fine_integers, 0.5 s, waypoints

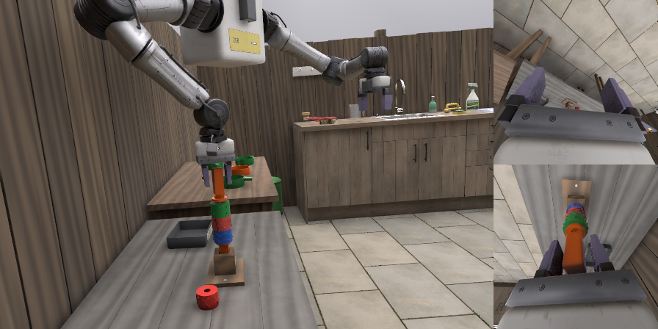R 222 -416 986, 0 0 -100, -71 -70 0, 45. L 485 210 1126, 1 -3 -100, 88 -47 3, 94. Base. Camera 780 -1154 1188, -52 83 -18, 85 52 -7
22237,-41605,98586,-28968,12077,-28,4545,48481,21017,112601,26645,15975,-138,9400,0,0,0

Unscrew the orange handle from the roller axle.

22195,-41616,98619,-18667,25230,-60,4545,48466,21022,112595,26645,15969,-141,9400,-4,4,-3
